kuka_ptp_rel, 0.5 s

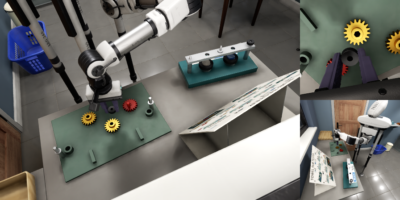R joints 10 108 90 114 74 82 -62, 406 -414 932, 0 0 -100, -87 -49 0, 27. Torso joints 603. Camera 770 -746 1580, -31 51 -80, 91 39 -10

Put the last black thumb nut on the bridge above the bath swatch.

PTP_REL {A1 -17.13, A2 0.83, A3 -6.07, A4 8.30, A5 -2.86, A6 2.11, A7 -33.28}
GRIP(0.3)
